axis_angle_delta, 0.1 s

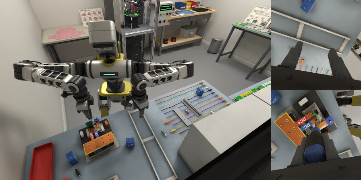R 369 -90 231, 0 -1 -100, -99 -11 0, 29. L 371 179 239, 0 0 -100, -89 -46 0, 55. Base. Camera 797 152 807, -72 2 -69, 2 100 0

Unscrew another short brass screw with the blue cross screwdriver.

right position: 0.0 0.0 -0.1; rotation: 0.02 0.01 1.00 29.2; gripper: 0.0
left position: 0.0 0.0 0.0
base: 0.0 0.0 0.0
